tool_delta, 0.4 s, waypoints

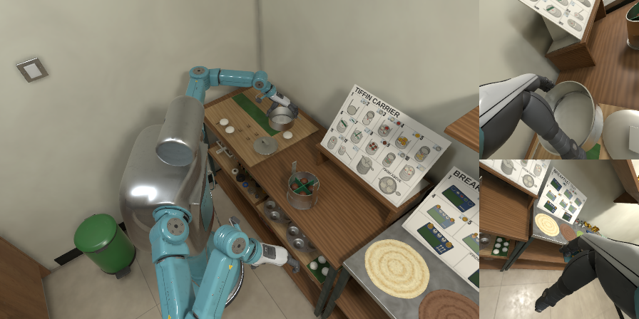R 24 895 355, 0 100 0, 100 0 -4, 96, tips 15 -12 123, 21 106 124, 4 106 125. L 122 1036 1169, -1 100 -3, -99 -1 14, 96, tips 15 25 117, 21 -116 118, 4 -115 120. Base. Camera 1947, -6 75 65, 100 9 0

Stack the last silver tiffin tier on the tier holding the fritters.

R500501501500500500500t500500500i500500500 L591472461501501484500t500478507i499518506m500510502 B500501500
